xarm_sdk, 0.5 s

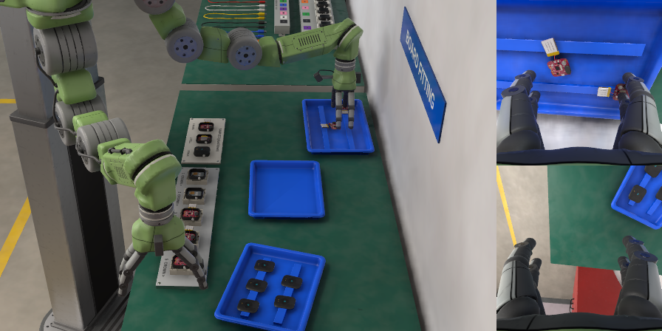R 465 -518 988, 0 0 -100, 87 49 0, 126, tips 18 -74 147, 18 74 147, -18 74 147, -18 -74 147. L 541 487 830, 3 -6 -100, -37 93 -7, 126, tips 18 74 147, 18 -74 147, -18 -74 147, -18 75 147. Base. Camera 973 -1352 1883, -31 77 -55, 93 37 0
right.set_servo_cartesian([465.1, -518.0, 988.4, -179.8, 0.0, 119.1])
right.set_gripper_position(850)
right.move_thumb(18.4, -73.8, 146.7)
right.move_index(18.4, 73.7, 146.7)
right.move_middle(-18.4, 73.7, 146.7)
right.move_ring(-18.4, -73.7, 146.7)
left.set_servo_cartesian([540.8, 486.9, 830.2, -176.2, 0.4, -158.4])
left.set_gripper_position(850)
left.move_thumb(18.4, 73.7, 146.8)
left.move_index(18.4, -73.8, 146.8)
left.move_middle(-18.4, -74.2, 146.7)
left.move_ring(-18.4, 74.9, 146.5)
base.move(0.0, 0.0, 0.0)

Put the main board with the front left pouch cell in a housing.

right.set_servo_cartesian([465.4, -517.7, 988.5, -179.8, -0.1, 119.1])
right.move_index(18.4, 73.6, 146.7)
right.move_middle(-18.4, 73.6, 146.7)
right.move_ring(-18.4, -73.6, 146.7)
left.set_servo_cartesian([547.9, 468.8, 830.2, -175.9, 0.3, -158.4])
left.move_thumb(18.4, 73.6, 146.9)
left.move_index(18.4, -73.7, 146.9)
left.move_middle(-18.4, -73.8, 147.0)
left.move_ring(-18.4, 72.6, 147.0)
